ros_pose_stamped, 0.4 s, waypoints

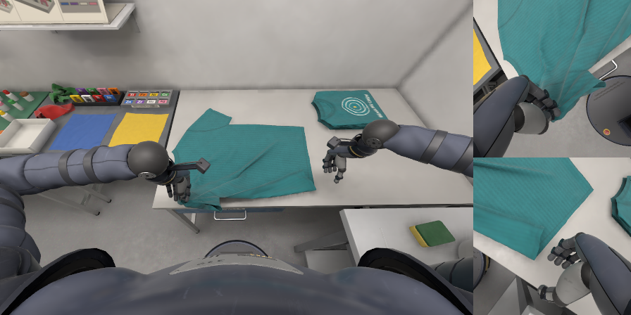R 393 -338 981, -47 -3 -88, 88 7 -47, 44, tips 15 17 125, 21 76 125, 4 76 125, -12 77 122, -28 79 109. L 291 157 1020, -50 0 -87, -87 0 50, 0, tips 12 -53 119, 21 -49 123, 2 -55 125, -12 -50 122, -27 -51 110. Base. Head 0 58. Camera 119 0 1533, 53 0 -85, 0 -100 0
right_pose: {position: {x: 0.3930, y: -0.3385, z: 0.9810}, orientation: {x: -0.661, y: -0.711, z: 0.176, w: 0.164}}
right_gripper: {position: 0.0437}
right_thumb: {thumb_x: 0.0150, thumb_y: 0.0175, thumb_z: 0.1246}
right_index: {index_x: 0.0211, index_y: 0.0762, index_z: 0.1253}
right_middle: {middle_x: 0.0039, middle_y: 0.0762, middle_z: 0.1253}
right_ring: {ring_x: -0.0124, ring_y: 0.0765, ring_z: 0.1217}
right_little: {little_x: -0.0278, little_y: 0.0789, little_z: 0.1093}
left_pose: {position: {x: 0.2909, y: 0.1574, z: 1.0197}, orientation: {x: 0.684, y: -0.682, z: -0.183, w: 0.183}}
left_gripper: {position: 0.0000}
left_thumb: {thumb_x: 0.0124, thumb_y: -0.0532, thumb_z: 0.1189}
left_index: {index_x: 0.0206, index_y: -0.0489, index_z: 0.1229}
left_middle: {middle_x: 0.0016, middle_y: -0.0554, middle_z: 0.1252}
left_ring: {ring_x: -0.0124, ring_y: -0.0497, ring_z: 0.1215}
left_little: {little_x: -0.0270, little_y: -0.0512, little_z: 0.1096}
base: {forward: 0.0000, left: 0.0000, turn_left: 0.000}
head: {pan: -0.001, tilt: 1.013}

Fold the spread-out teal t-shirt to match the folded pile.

right_gripper: {position: 0.0436}
right_thumb: {thumb_x: 0.0151, thumb_y: 0.0171, thumb_z: 0.1247}
right_index: {index_x: 0.0211, index_y: 0.0763, index_z: 0.1253}
right_middle: {middle_x: 0.0040, middle_y: 0.0763, middle_z: 0.1253}
right_ring: {ring_x: -0.0123, ring_y: 0.0766, ring_z: 0.1217}
right_little: {little_x: -0.0277, little_y: 0.0792, little_z: 0.1091}
left_pose: {position: {x: 0.2800, y: 0.1588, z: 1.0177}, orientation: {x: 0.684, y: -0.682, z: -0.183, w: 0.183}}
left_thumb: {thumb_x: 0.0207, thumb_y: -0.0778, thumb_z: 0.1024}
left_index: {index_x: 0.0195, index_y: -0.0322, index_z: 0.1139}
left_middle: {middle_x: 0.0043, middle_y: -0.0432, middle_z: 0.1196}
left_ring: {ring_x: -0.0124, ring_y: -0.0502, ring_z: 0.1215}
left_little: {little_x: -0.0271, little_y: -0.0512, little_z: 0.1096}
base: {forward: -0.0002, left: 0.0000, turn_left: 0.000}
head: {pan: -0.001, tilt: 1.011}
